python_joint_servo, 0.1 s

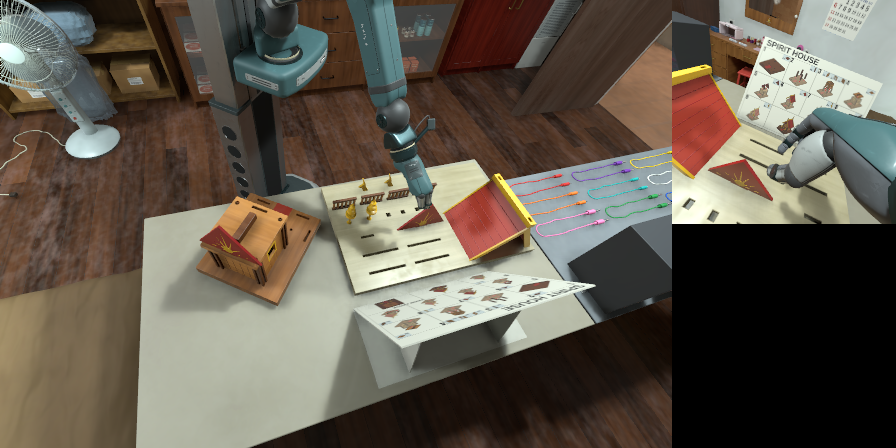R joints 26 39 108 -9 34, 624 -241 971, 30 23 -93, 61 -79 0, 11, tips 15 28 124, 15 65 126, 7 43 74. Torso joints 706. Base. Camera 578 -801 1588, -17 52 -84, 90 42 8
arm.servo_j([0.455, 0.674, 1.879, -0.152, 0.594])
arm.gripper.move(0.011)
arm.move_thumb(0.015, 0.028, 0.124)
arm.move_index(0.015, 0.065, 0.126)
arm.move_middle(0.007, 0.043, 0.074)
torso.move(0.706)
base.move(0.000, 0.000, 0.000)

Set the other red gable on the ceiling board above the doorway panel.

arm.servo_j([0.401, 0.717, 1.825, -0.143, 0.608])
